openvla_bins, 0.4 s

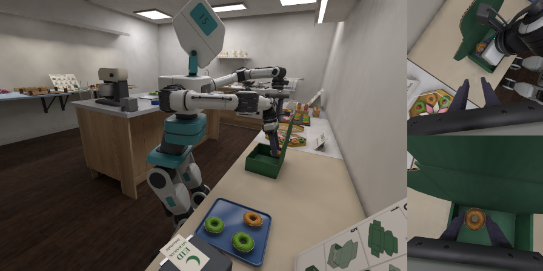R 386 89 979, 24 96 17, -51 27 -82, 61. L 414 -96 1067, -3 99 13, -97 1 -25, 35. Base. Camera 1290, 4 -94 -34

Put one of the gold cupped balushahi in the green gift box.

127 158 139 128 128 128 117 128 128 128 128 128 128 70 128 128 128
